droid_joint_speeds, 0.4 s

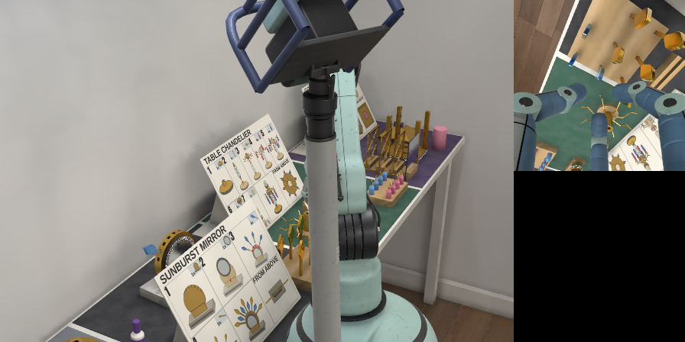R joints 58 16 121 2 38 -59, 214 -354 224, -1 -6 -100, 100 0 -1, 30, tips 0 -23 146, 20 12 146, -20 11 146. Torso joints 322. Base. Camera -514 1253 1153, 45 -78 -43, -87 -50 -1

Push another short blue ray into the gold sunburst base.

[0.30, 0.50, -0.10, 0.19, -0.25, -0.49, 0.79, 0.000, 0.000, 0.000, 0.000, 0.000, 0.000, 0.000, 0.000, 0.000, 0.000, 0.000, 0.000, 0.000]
